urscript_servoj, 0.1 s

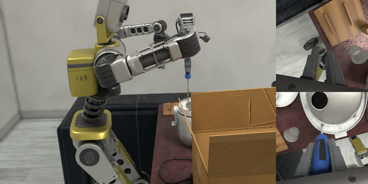R joints 106 5 -86 88 -74 98 -85, 378 49 322, 0 -3 -100, -17 -99 3, 24. L joints 96 96 -87 127 96 -99 74, 290 391 243, -1 0 -100, 69 -73 0, 15. Torso joints 395. Base. Camera 128 -1618 817, 1 94 -33, 100 -4 -7
servoj([1.8578, 0.0850, -1.4961, 1.5427, -1.2837, 1.7050, -1.4905]) # right
rq_move(200) # right
servoj([1.6827, 1.6790, -1.5115, 2.2130, 1.6685, -1.7198, 1.2996]) # left
rq_move(221) # left
set_torso([0.395])
set_base([0.000, 0.000, 0.0000])

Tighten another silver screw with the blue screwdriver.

servoj([1.8446, 0.1487, -1.4931, 1.6193, -1.2963, 1.6528, -1.3881]) # right
rq_move(255) # right
servoj([1.6823, 1.6777, -1.5119, 2.2101, 1.6687, -1.7197, 1.2980]) # left
set_base([0.000, 0.000, -0.0001])
